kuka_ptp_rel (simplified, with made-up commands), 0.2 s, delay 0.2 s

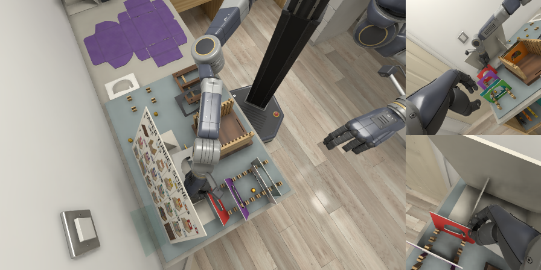R joints -5 82 -78 18 68 -63 69, 733 -25 111, -7 46 -88, 77 -54 -34, 0, tips 15 41 124, 24 52 125, 6 53 125, -10 40 60, -21 40 54. L joints 81 77 -62 118 91 -65 -9, 454 234 302, 31 -10 -94, -71 64 -31, 22, tips 15 -28 124, 24 -66 126, 7 -65 125, -10 -40 66, -21 -39 59. Torso joints 570. Base. Camera 760 -16 813, -29 -16 -94, -47 88 -1

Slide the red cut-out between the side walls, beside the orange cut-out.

R: PTP_REL {A1 0.57, A2 1.31, A3 0.44, A4 1.23, A5 -0.20, A6 -1.73, A7 0.39}
L: GRIP(21.7)
